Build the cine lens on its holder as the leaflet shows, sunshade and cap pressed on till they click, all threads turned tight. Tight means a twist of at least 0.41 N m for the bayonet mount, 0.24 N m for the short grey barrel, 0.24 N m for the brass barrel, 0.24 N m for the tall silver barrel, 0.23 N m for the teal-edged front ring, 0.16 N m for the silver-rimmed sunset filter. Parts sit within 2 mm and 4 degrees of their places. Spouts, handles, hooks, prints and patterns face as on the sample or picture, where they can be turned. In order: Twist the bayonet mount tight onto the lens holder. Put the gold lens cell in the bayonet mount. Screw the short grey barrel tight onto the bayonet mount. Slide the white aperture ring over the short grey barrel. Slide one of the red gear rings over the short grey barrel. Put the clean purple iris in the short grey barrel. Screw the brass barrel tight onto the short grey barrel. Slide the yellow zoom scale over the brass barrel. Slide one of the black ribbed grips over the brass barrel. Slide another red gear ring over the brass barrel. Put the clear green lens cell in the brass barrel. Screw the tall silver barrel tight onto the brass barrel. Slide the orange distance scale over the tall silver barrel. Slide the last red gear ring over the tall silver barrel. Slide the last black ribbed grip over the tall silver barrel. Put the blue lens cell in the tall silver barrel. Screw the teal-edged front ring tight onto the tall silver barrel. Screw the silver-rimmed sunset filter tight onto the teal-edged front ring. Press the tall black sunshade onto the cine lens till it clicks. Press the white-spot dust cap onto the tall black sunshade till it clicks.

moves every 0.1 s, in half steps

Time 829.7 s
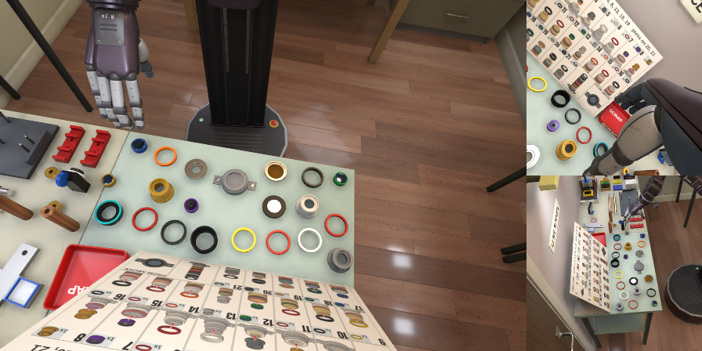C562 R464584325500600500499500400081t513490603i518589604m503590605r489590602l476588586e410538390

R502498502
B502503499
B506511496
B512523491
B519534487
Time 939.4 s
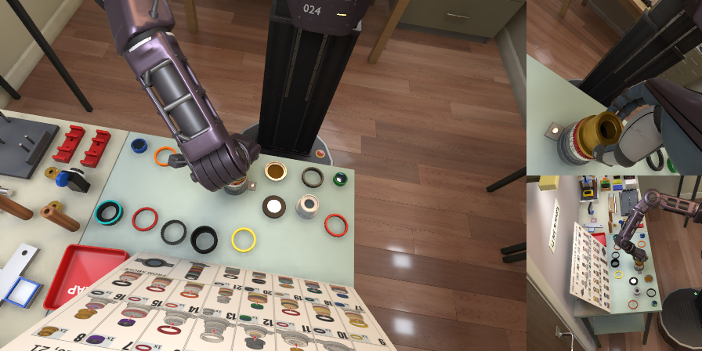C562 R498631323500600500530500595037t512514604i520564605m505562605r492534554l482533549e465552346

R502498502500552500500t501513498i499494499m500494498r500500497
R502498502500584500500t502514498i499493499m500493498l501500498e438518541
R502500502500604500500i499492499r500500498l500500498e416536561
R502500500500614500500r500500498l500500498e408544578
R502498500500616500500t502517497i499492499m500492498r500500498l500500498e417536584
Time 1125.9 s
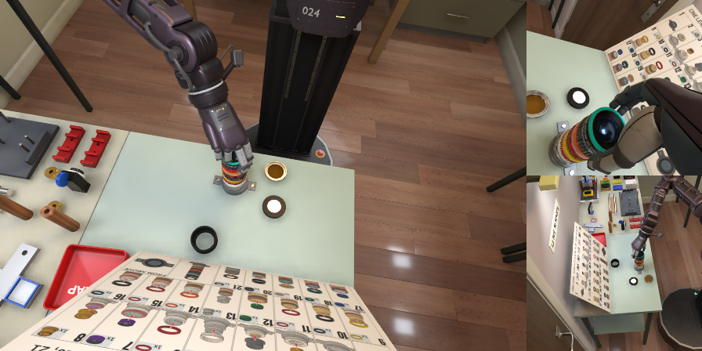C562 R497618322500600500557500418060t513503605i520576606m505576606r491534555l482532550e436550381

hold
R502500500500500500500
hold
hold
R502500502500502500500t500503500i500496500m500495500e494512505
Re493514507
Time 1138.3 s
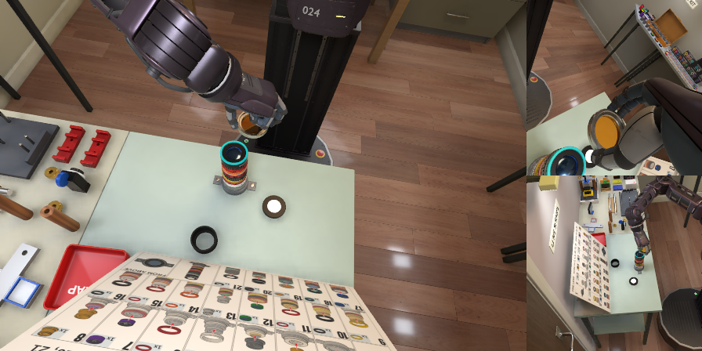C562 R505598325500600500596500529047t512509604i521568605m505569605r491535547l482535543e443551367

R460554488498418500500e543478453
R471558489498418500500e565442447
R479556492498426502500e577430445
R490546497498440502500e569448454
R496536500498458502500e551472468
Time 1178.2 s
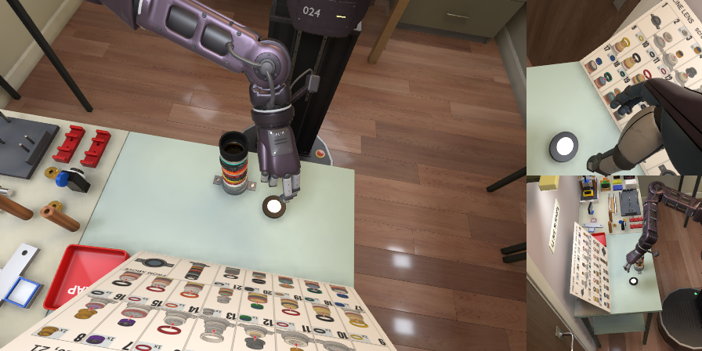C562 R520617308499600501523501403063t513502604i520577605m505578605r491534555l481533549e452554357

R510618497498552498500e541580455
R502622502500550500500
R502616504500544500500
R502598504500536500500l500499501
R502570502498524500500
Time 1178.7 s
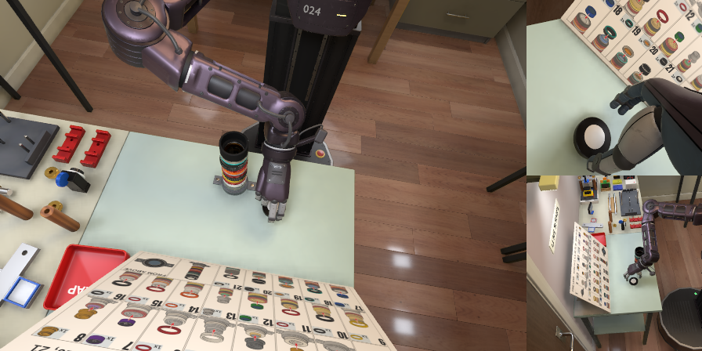C562 R521643308500600501487501401063t513502604i520577605m505578605r491533555l482533550e461574349

R502538502498514502500
hold
hold
hold
R500506502
R500514500e500500498
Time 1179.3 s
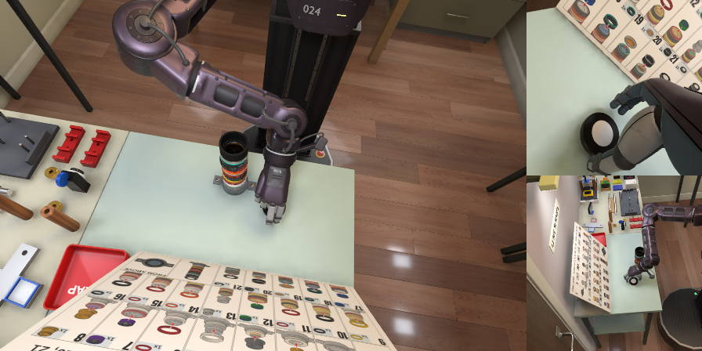C562 R520647308500600500483500401063t513502604i520577605m505578605r491533555l482532550e463578348

R500518500
R502512500
R502506502
hold
hold
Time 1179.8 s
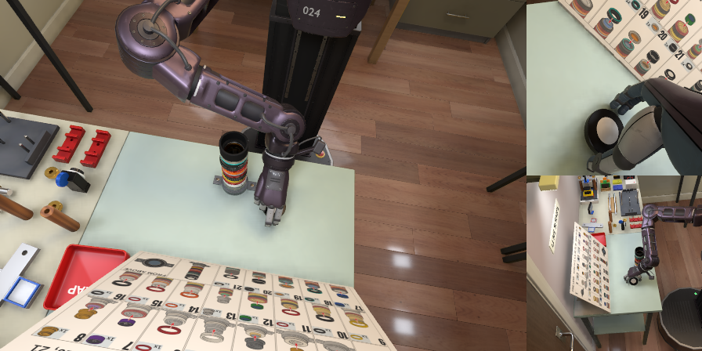C562 R520650308500600500483500401063t513502604i520577605m505578605r491533555l482532550e464579348

hold
R502500502t500506500i500496500m501495500
R502502502
Ri500495500m500495500
Rt499505500i500495500m500495500
Rt499505500i500495500m500495500
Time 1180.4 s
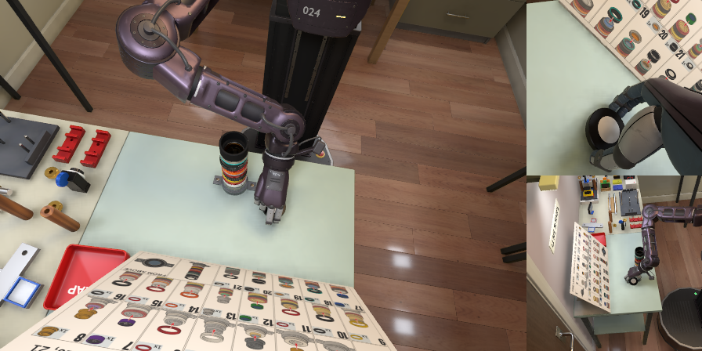C562 R520650308500600500483500401052t513507604i520572605m505572605r491533555l482532550e464579348

Rt499500500i500499500m500495500
Rt501504500i500499500m500499500
Rt501512499i500496500m500496499r500501498l500501498
Rt502520498i499492500m500493499r500500497l501500498
Rt501519498i499491500m500492499l501500498
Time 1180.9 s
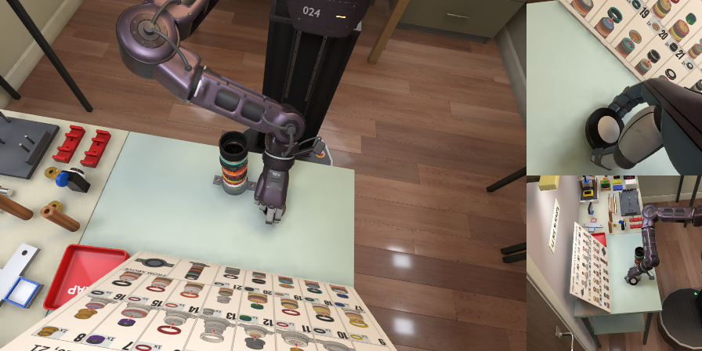C562 R520650308500600500483500401049t513510604i520571606m505571605r491534553l482533548e464579348

Rt501519497i499489499m500490498r500500498l501501498
R502494500r500500498l501500498
R502488500r500500498l500500498
R502470500r500500498l500500498e498472496
R502450502e499446492
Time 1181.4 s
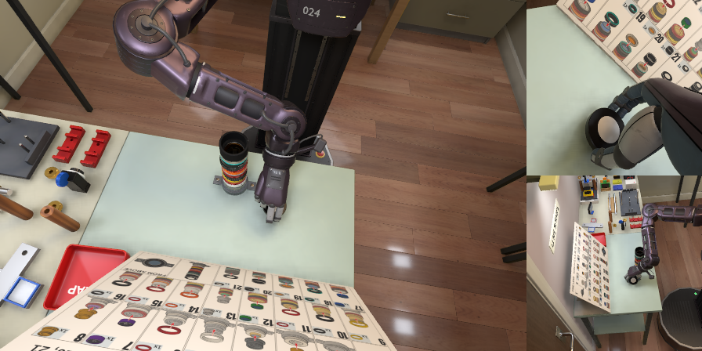C562 R520647308500600500483500401048t513509604i520570605m505570605r492534551l482533545e464577347

R502424502r500500498l500501498e497418492
R502400502
R502382502e502378504
R502376502r500501499l500501499e501378512
R495378507502494500500e481400530
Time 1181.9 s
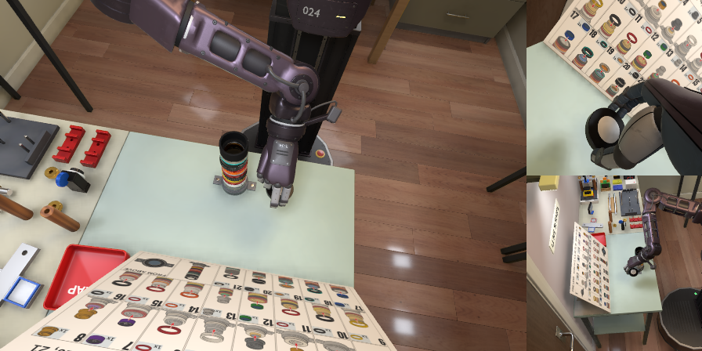C562 R520621308500600500483500401048t513509604i520570605m505570605r492534548l482535543e464553347

R482388516502484500500e455436549
R461408528500470500500e429450572
R442428539500456500500r500501499
R429454548500446500500
R419476555500438500500
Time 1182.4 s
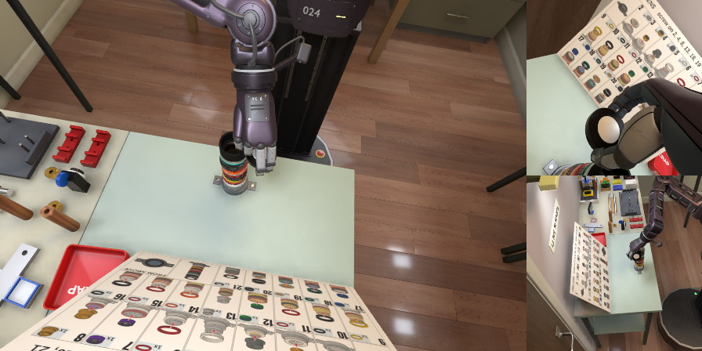C562 R508603316500600500515500401048t513509604i520570605m505570605r492535547l482535543e447543366

R427496552500442500500
R444510540500452500500
R468512522500468502500
R487508507
hold
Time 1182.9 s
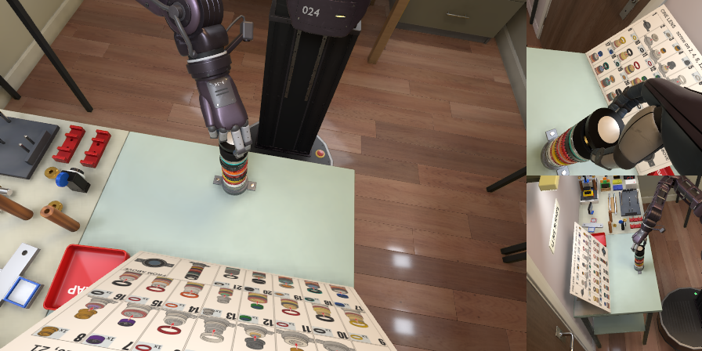C562 R497605323500600500543500410048t513509604i520570605m505570605r492535547l482535543e435549384

hold
R502502502
R502506502
R502510502
R502510502
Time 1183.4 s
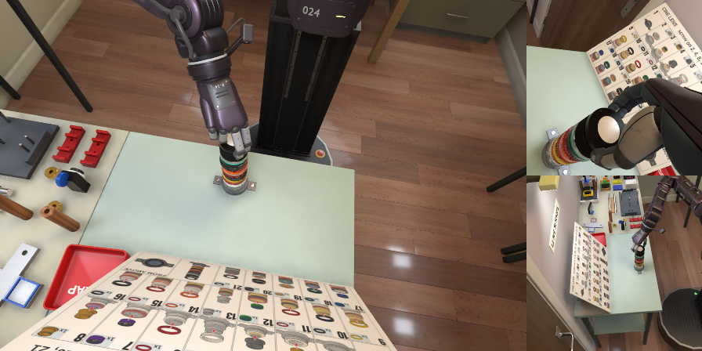C562 R497606323500600500543500410048t513509604i520570605m505570605r492535547l482535543e435550384

R502508502
hold
hold
hold
Rt503530493i499484498m499485497
R502502500t504543485i498477495m499478494
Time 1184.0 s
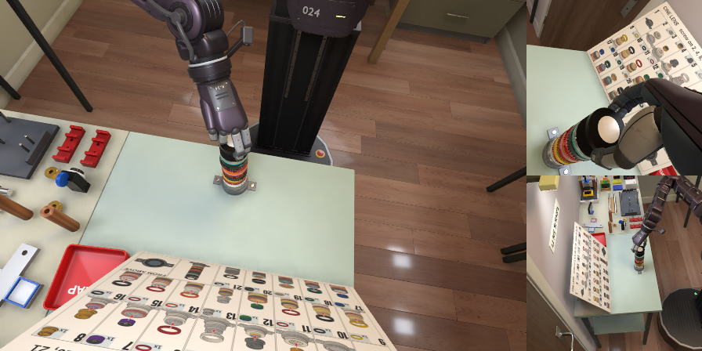C562 R497607323500600500543500410047t513510604i520570605m505570605r492535547l482535543e435550384

Rt504544484r500501500
R502504500t505545483i498475495m500477493
R502506500
R502508500
R502512502
R502518502
R502522500
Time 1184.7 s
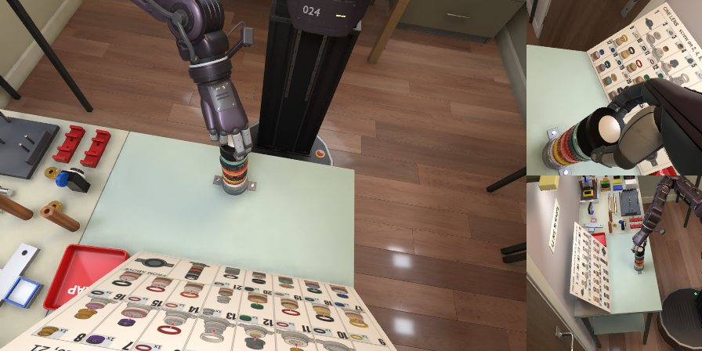C562 R498607323500600499543499410046t513510604i521569605m505569605r492536547l482535543e435551384

R500526500
R500530500e502504496
R500532500e498506498
hold
hold
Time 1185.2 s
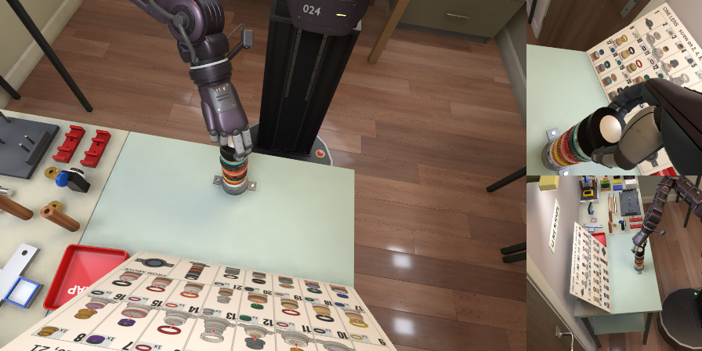C562 R498608323500600498543498410046t512510604i521569605m505569604r492536547l482535543e435550384

hold
R500520500
R500514500
R500506500
R500500502
R502498502
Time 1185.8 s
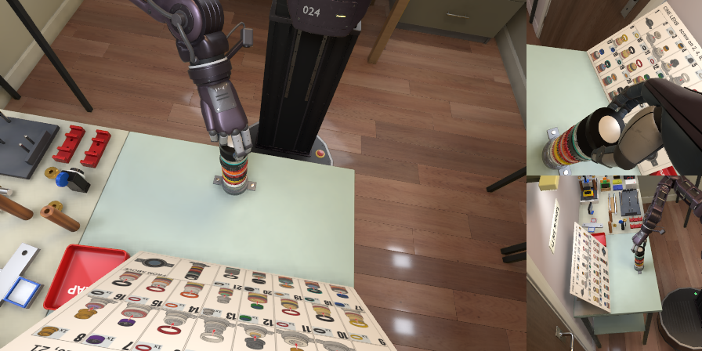C562 R497607323500600499543500410046t512510604i521569605m505569605r492536547l482535543e435550384

R502496502
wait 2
R502496502t503535490i497482497m500483496
Rt501513499i499494500m500494499
R502492502t500499500i500501500m500501500
R502490502t500497500i501503500m500503500
R502482502t500496499i500505500m500505500
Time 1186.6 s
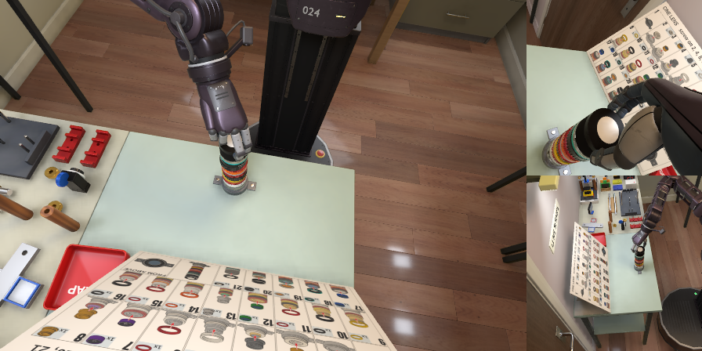C562 R497606323500600500543500410051t512507605i521571605m505571605r492536547l482535543e435550384

R500476504t500483498i499516499m500517499r500500501l500500501
R493464509t500481498i499515499m500518500r500498505l500498505
R484456520t500487499i499509500m500511500r500499504l500499504
R466454538i499503500l500499502
R451458552t500501501r500500502l501499502
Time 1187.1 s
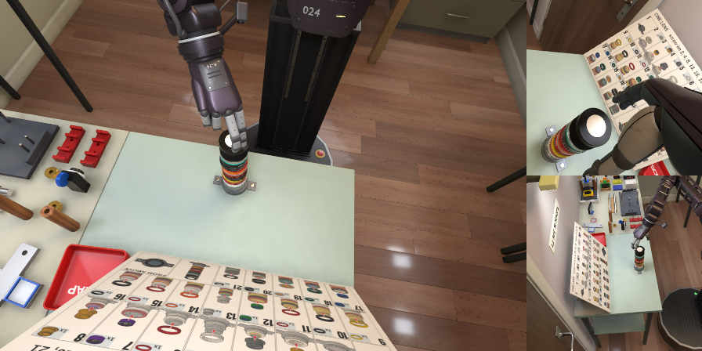C562 R494598326500600500543500410081t512489603i520587605m505588605r492535552l482534547e433548391

R444466558l501499502
R450476554
R462486540r500500502l500500501
R477492525l500500501
R489496511
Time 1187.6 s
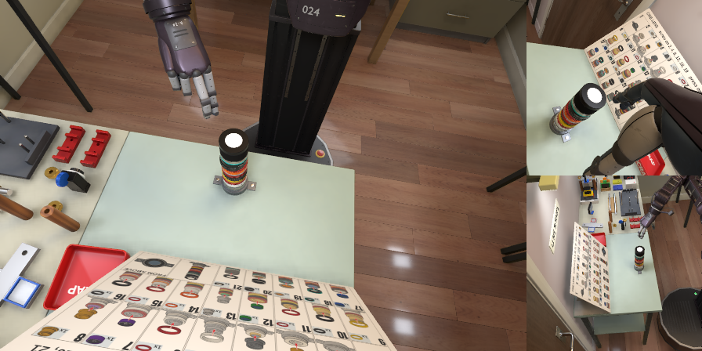C562 R483592337500600499543499410081t512491604i520588605m505588605r492535554l482533549e429556408

Rr500499501
hold
hold
hold
hold
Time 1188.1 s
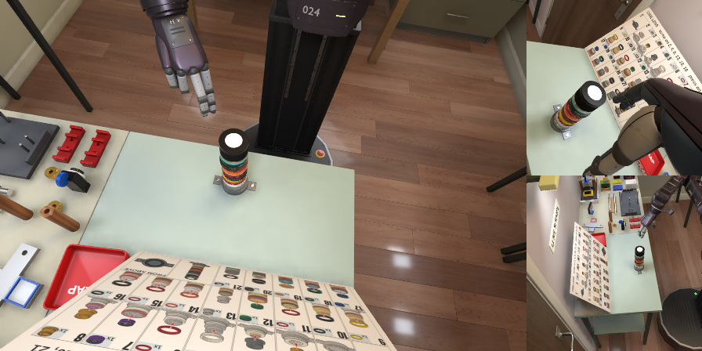C562 R482592338500600500543500410081t512491604i520588605m505588605r492534555l482533550e428557409

hold
hold
hold
hold
hold
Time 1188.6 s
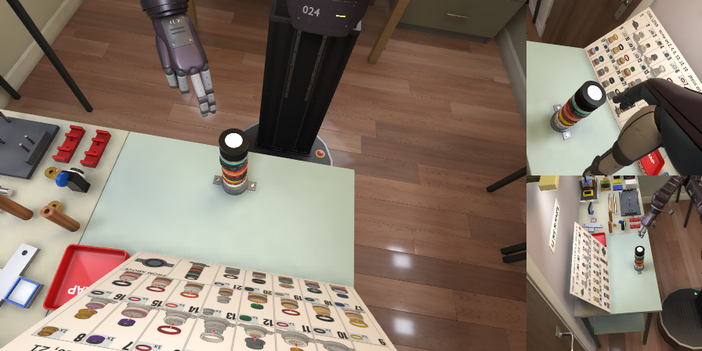C562 R482592338500600500543500410081t512491604i520588605m505588605r492534555l482533550e429557409

done
